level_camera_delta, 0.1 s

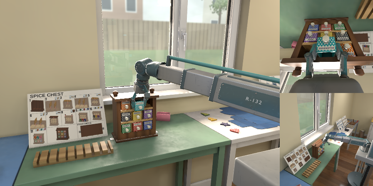R -7 298 1011, -13 93 35, -94 0 -34, 53. Base. Camera 1318, 0 23 97, 100 0 0

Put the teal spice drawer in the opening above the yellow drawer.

R500500500500500500513 B500500500
